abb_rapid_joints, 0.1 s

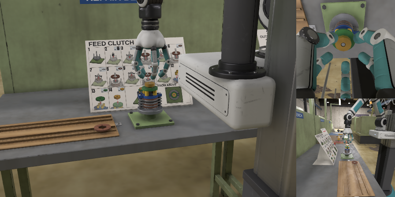R joints -25 25 113 0 42 169, 499 204 175, -1 0 -100, -81 -58 1, 52, tips 0 -35 147, 33 -10 147, 20 27 146, -20 27 147, -33 -10 147. Torso joints 755. Base. Camera -495 430 406, 93 -20 -30, -22 -98 -1
MoveAbsJ [-24.7,25.4,113.1,0.3,41.8,168.7], vmax, fine, tool0;
g_MoveTo 52.1;
Set_thumb [0.0,-34.7,146.6];
Set_index [32.7,-10.2,146.6];
Set_middle [19.7,27.4,146.3];
Set_ring [-20.0,27.2,146.6];
Set_little [-32.6,-10.2,146.6];
Set_torso [755.0];
Set_base [0.0,0.0,0.0];

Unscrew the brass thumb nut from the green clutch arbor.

MoveAbsJ [-25.2,27.7,113.4,0.3,39.1,168.8], vmax, fine, tool0;
g_MoveTo 52.4;
Set_thumb [0.0,-34.6,146.6];
Set_index [32.9,-10.8,147.2];
Set_middle [20.5,27.1,146.7];
Set_ring [-20.5,28.2,147.3];
Set_little [-32.8,-10.8,147.2];
